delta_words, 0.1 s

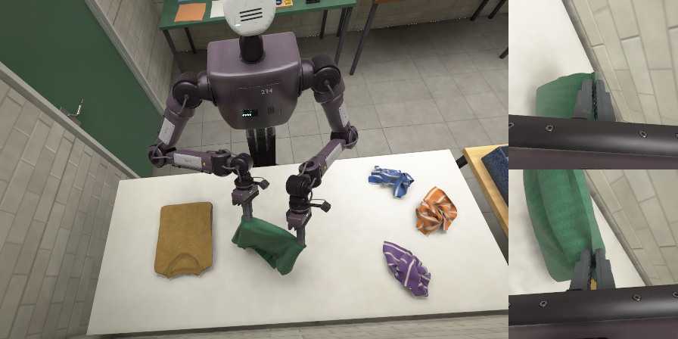R -96 872 242, 5 70 -71, -44 -63 -64, 6. L 91 873 153, 4 70 -72, -44 -63 -64, 3. Base. Camera 2014, -8 89 45, 100 9 0

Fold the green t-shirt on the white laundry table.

R up 9 tipaway 0 close 2 L right 1 up 10 near 1 tipaway 0 close 2 B500500500
